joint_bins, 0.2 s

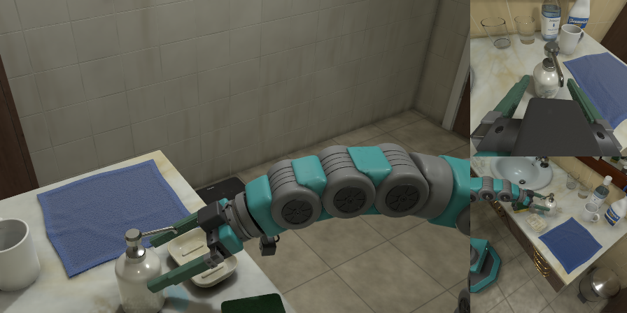R joints -14 1 -3 18 10 16 -5, 637 211 890, 81 29 -51, 34 -94 0, 80. Torso joints 109. Camera 399 689 1457, 19 -79 -58, -97 -24 0

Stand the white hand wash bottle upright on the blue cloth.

128 130 128 127 128 126 128 255 128
